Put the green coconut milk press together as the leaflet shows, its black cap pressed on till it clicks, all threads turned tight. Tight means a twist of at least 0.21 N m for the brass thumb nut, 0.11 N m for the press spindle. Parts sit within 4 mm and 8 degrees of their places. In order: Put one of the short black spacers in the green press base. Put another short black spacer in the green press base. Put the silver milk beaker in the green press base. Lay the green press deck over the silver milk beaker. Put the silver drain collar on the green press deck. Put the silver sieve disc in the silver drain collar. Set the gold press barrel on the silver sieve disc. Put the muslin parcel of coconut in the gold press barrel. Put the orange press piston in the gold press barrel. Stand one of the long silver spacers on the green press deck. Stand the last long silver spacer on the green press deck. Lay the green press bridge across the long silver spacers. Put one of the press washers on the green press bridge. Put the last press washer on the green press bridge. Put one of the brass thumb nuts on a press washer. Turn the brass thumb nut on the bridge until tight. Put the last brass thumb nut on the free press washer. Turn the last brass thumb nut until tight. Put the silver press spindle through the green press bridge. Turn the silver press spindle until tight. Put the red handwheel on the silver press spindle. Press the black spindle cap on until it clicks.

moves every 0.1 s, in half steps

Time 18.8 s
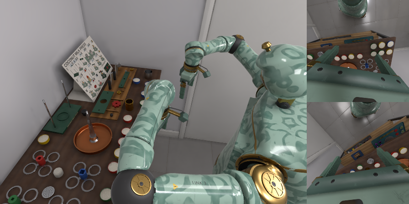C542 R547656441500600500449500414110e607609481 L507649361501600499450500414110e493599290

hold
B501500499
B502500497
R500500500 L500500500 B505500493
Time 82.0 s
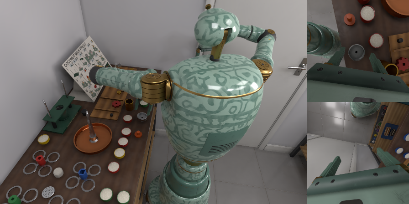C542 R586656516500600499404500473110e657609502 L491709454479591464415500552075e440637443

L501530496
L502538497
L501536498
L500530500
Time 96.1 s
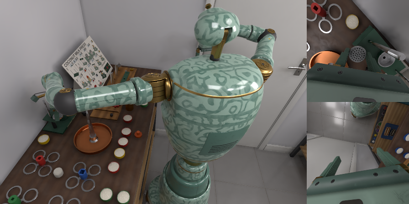C542 R586656516500600500404500473110e657608502 L381692430485599493463501593051e430618377

L488486594502488501500
L492490579502490501500
L494492556500494503500
L495496536499496502500
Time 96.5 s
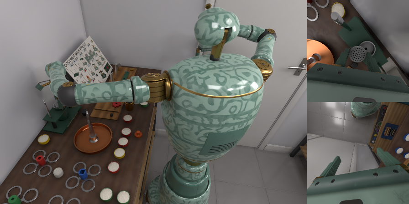C542 R586656516500600500404500473110e657608502 L380691446485599492457501590051e426623391

L497498518
hold
L501498498502500501500
hold
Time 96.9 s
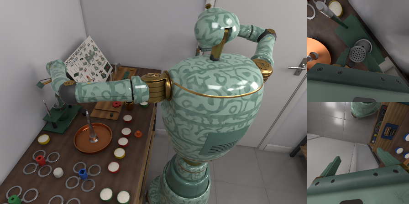C542 R586656516500600499404500473110e657608502 L379690449485598492456501590051e426624394

hold
hold
hold
L494498501
L488498503
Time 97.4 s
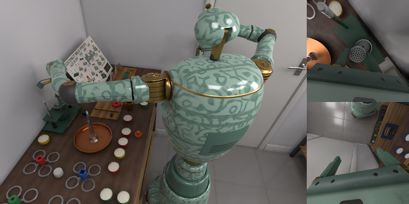C542 R586656516500600499404500473110e657608502 L379690449485598492456500590051e426624394

L482500507
L478502506
L481504505498500499500
L485508503
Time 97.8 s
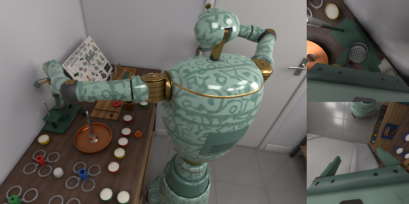C542 R586656516500600499404500473110e657608502 L374691451485599492456501590051e426625399

L493510502
L497512500
L500510500
L501510498
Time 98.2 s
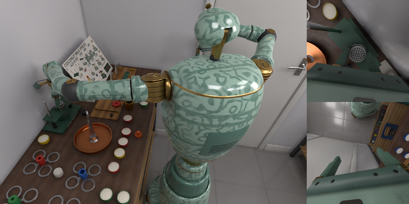C542 R586656516500600500404500473110e657608502 L373694451485599491456501590051e426626401

L501506498
L501504498
hold
hold
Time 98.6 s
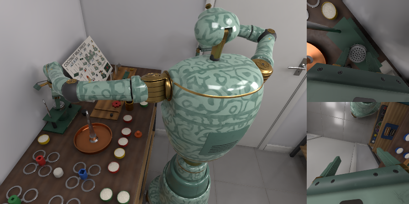C542 R586656516500600499404500473110e657608502 L373695451485599492456501590051e426627400

L500500500500500500513
hold
hold
hold
L501496498
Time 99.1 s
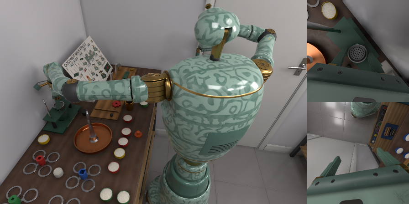C542 R586656516500600499404500473110e657608502 L373695451485599492456501590064e426627401

L501486498
L504476501
L515466504
L528460509
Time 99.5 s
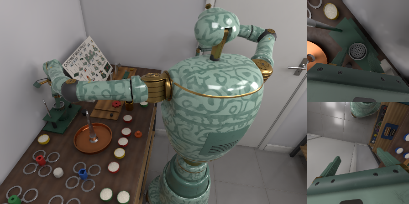C542 R586656516500600499404500473110e657608502 L375691451485599492456501590064e426625399

L549462515
L567472521
L580496527
L588518527
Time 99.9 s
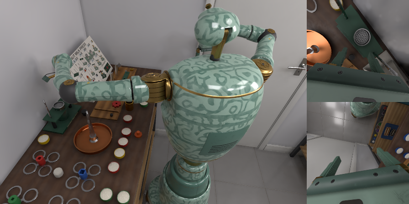C542 R586656516500600499404500473110e657608502 L388685456485598492456501590064e426623395

L580530524
L565532520
L549526515
L531516509
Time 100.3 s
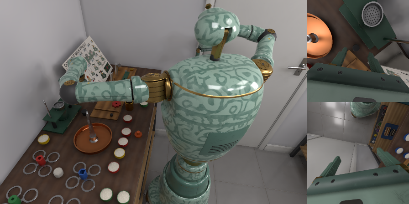C542 R586656516500600499404500473110e657608502 L402691460485598491456501590064e426625396

L515508504
hold
hold
hold
R501496498 L500496500
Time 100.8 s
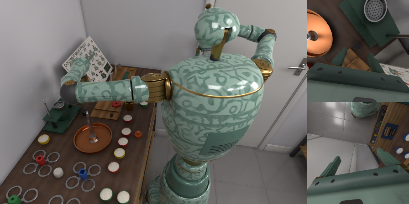C542 R586656516500600499404500473110e657608502 L404693461485599491456501590064e426625396

R501484498e500482497 L500484500e501486498
R501468498e500460493 L501468498e502474497
R500454497e500444490 L501454498e502464497
R500446497e499440489 L500446497e504464495
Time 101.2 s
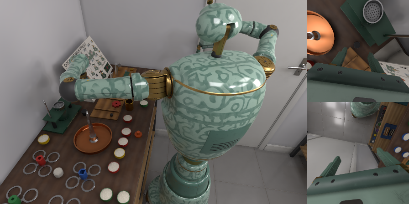C542 R586651516500600499404500473110e657601501 L404688461485599492456501590064e426620396

R500448500e499444492 L500448500e502466497
R500456500e499450492 L501456498e502468497
R500464500e500458493 L501464498e503472500
R501462498e499458494 L500462500e503470500
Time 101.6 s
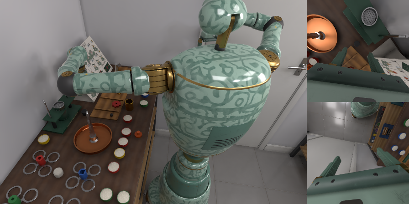C542 R586641516500600500404500474110e656590499 L404677461485599492456501590064e427613395

R501458498e500454493 L500460500e503464500
R500462500e499454494 L500460500e503466500
R500460500e499452494 L500458500e503466500
R500458500e499450494 L501458498e503464500
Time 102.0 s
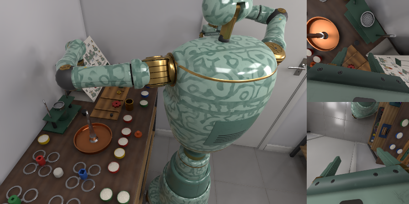C542 R586633516500600500404500474110e656580498 L404669461485599492456501590064e427606395

R500464500e499452494 L501466498e503466500
R500478500e500466497 L500480500e502478501
Le502494501
hold
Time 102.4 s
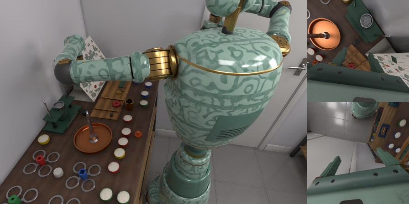C542 R586627516500600500404500473110e656573497 L404663461485599491456501590064e428601396

hold
hold
hold
L510502500
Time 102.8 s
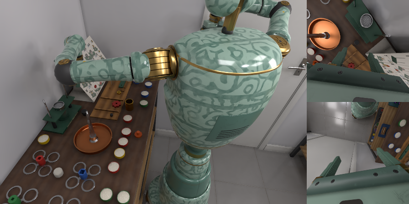C542 R586627516500600500404500474110e656573497 L404663461485599492456501590064e428602396

L522510504
L538520509
L553528513499498502500
L571538517
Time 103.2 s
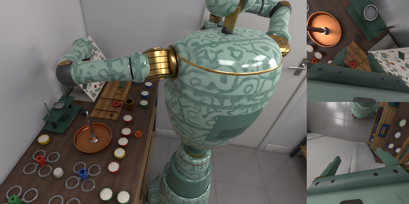C542 R586627516500600500404500474110e656573497 L413668463484598491455501589064e428603397

L584546519499498504500
L593550521
L594550522498498503500
L594552522498498503500
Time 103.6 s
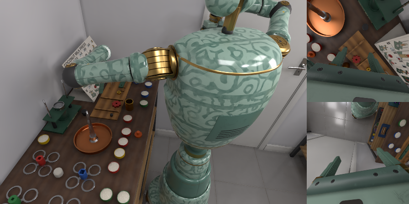C542 R586627516500600500404500474110e656573497 L432679468482598489454501589064e430610403

L594554522498498503503
L596552523
L596550523499500502500
L593550521499498504500
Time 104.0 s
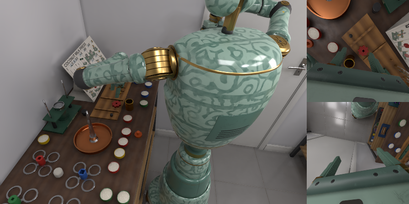C542 R586627516500600500404500474110e656573497 L452691473480597488453501588067e435620413

L587548519499498504500
L576542516
L563534513499500502500
L543522510
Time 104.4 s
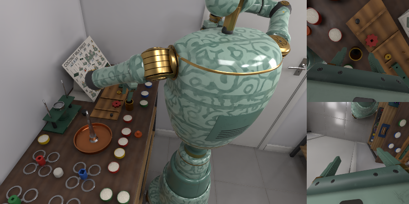C542 R586627516500600500404500474110e656573497 L467699476477597487452501588067e442628423

L528514506
L513506503
hold
L500498500
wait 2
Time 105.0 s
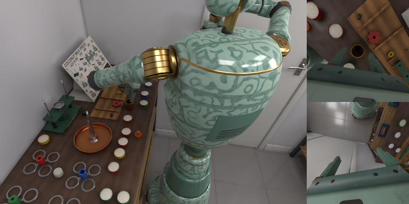C542 R586627516500600500404500474110e656573497 L470701477477597487452501588067e444630425

L500506500
L498514499
L498524499
L500532500
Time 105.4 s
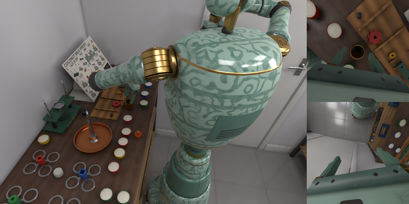C542 R586627516500600500404500474110e656573497 L470704477477597487452501588067e445631425

L500538500
L500540500
L500534500
L500526500
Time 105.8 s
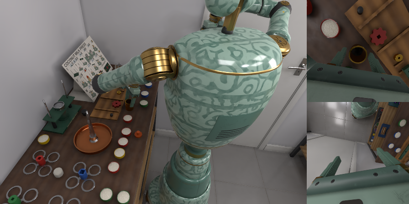C542 R586627516500600500404500474110e656573497 L470712477478597487452501588067e448635425

L500514500
L500506500
L501502498
hold
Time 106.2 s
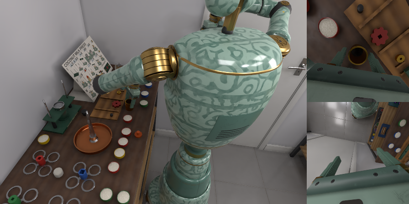C542 R586627516500600500404500474110e656573497 L470714477478597487452501588067e449636425

hold
L500498500500498500460
L500498500500498500460
L500500500500500500460
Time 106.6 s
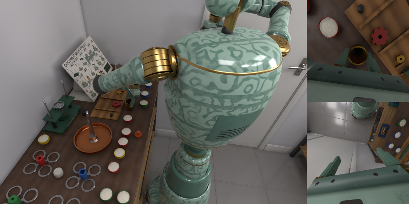C542 R586627516500600500404500474110e656573497 L470714477478597487452501588051e449636425

L500500500500500500490
L500500500500500500490
L500500500500500500490
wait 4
L494490498
L484478495
L469464491502498501500
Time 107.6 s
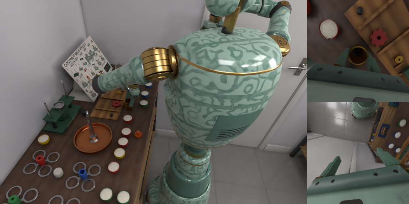C542 R586627517500600500404500474110e656573497 L468712476478597487452501588051e447635424

L454452487
L435446483500496500500
L419446481498494499500
L407454476499492502500
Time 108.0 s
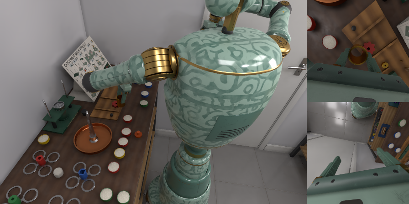C542 R586627516500600500404500474110e656573497 L455702473478597486449501586051e439627418

L401460474499492502500
L396466471500494500500
L395468472500494500500
L395470472502492501500
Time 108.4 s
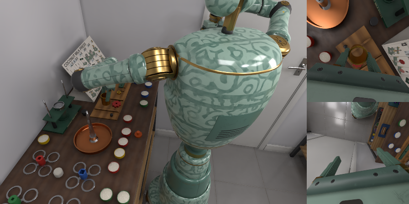C542 R586627516500600500404500474110e656573497 L433695467479597485445501583051e433618408

L397468473500492503500
L395468472499494502500
L395468472500494500500
L395468472502492501500
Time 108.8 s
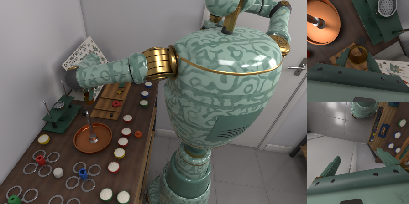C542 R586627516500600500404500474110e656573497 L414689463480597484441501581051e431613403

L397470473500492503500
L397472473499494502500
L400476473500494500500
L411480477502494501500
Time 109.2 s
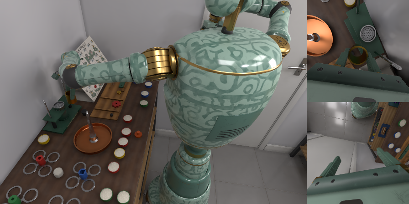C542 R586627516500600500404500474110e656573497 L391684457481597483437501578051e430611403

L427486479500494503500
L450492487
L466496492499498502500
L484496498
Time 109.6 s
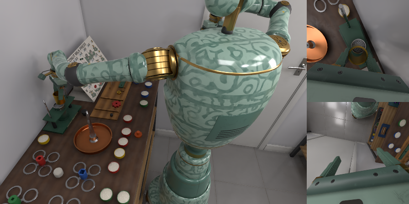C542 R586627516500600500404500474110e656573497 L377681453481597483434501575051e431611408

hold
hold
hold
hold
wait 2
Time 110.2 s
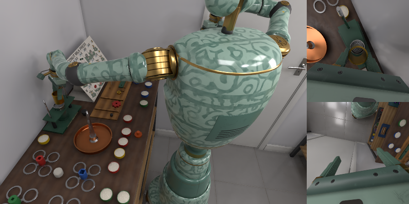C542 R586627516500600500404500474110e656573497 L376681453481597482434501575051e431612408

L498498496
L495498494
L493500492
L493502492
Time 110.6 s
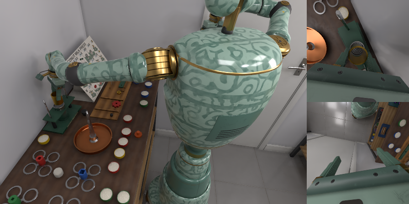C542 R586627516500600500404500474110e656573497 L375682452481597482434501575051e431612408

L496506492
L498508496
L500508497
L500508500
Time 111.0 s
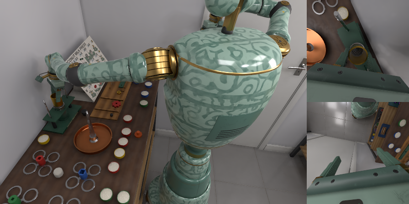C542 R586627516500600500404500474110e656573497 L374684451481597482434501575051e431612409

L500508500
L502508501
L502508501
L501508498
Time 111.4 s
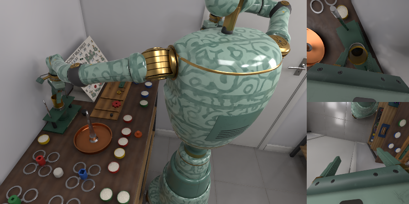C542 R586627516500600500404500474110e656573497 L374686451481597482434501575051e432614410

L501506498
hold
L502500501
hold
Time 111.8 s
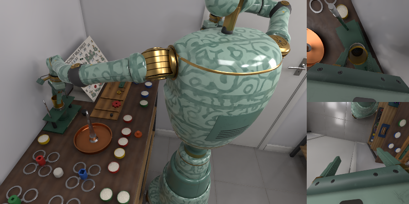C542 R586627516500600500404500474110e656573497 L374687451481597482434501575051e432614410

hold
hold
L501498498503500500513
hold
L501498498500500500500
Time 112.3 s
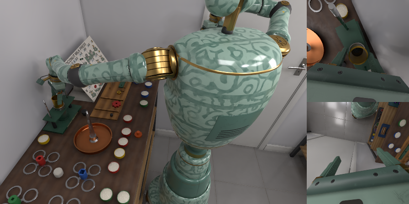C542 R586627516500600500404500474110e656573497 L374687451481597484434500575064e432614409

hold
L500492500
L500478500
L502460494
